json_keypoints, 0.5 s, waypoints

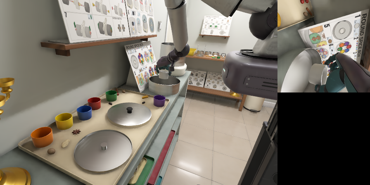R 459 -333 122, 0 -63 -77, 100 -1 0, 38, tips 15 11 124, 15 82 125, 6 45 63, -10 42 56, -22 41 51. Base. Camera 199 620 400, 38 -84 -40, -90 -43 4
{"arm": {"points": [459.7, -256.7, 214.6, 430.4, -332.4, 121.6, 488.0, -332.8, 121.6], "thumb": [15.3, 10.6, 124.4], "index": [15.0, 81.6, 125.3], "middle": [6.3, 44.6, 63.2], "ring": [-9.7, 42.0, 56.0], "little": [-21.8, 41.0, 51.4]}, "base": [0.0, 0.0, 0.000]}

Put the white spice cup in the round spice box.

{"arm": {"points": [450.8, -267.8, 203.0, 429.5, -352.1, 117.6, 471.9, -352.1, 117.6], "thumb": [16.0, 25.4, 123.0], "index": [16.2, 67.7, 123.7], "middle": [6.3, 44.6, 63.1], "ring": [-9.8, 42.1, 55.7], "little": [-21.4, 41.0, 51.5]}, "base": [-0.1, -0.1, 0.000]}
